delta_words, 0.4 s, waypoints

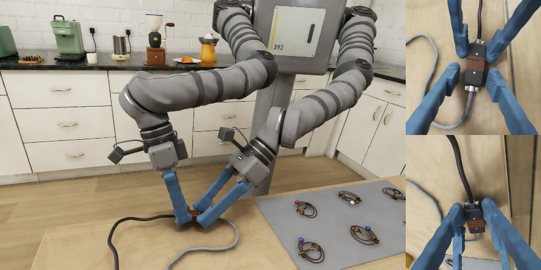R -24 369 371, 30 93 -22, -17 28 94, 25. L 24 373 377, -64 71 -30, -16 26 95, 39. Camera 1200, 3 44 90, 100 -6 0

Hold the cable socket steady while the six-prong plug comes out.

R left 2 tipaway 0 close 24 L down 1 tipaway 0 close 39
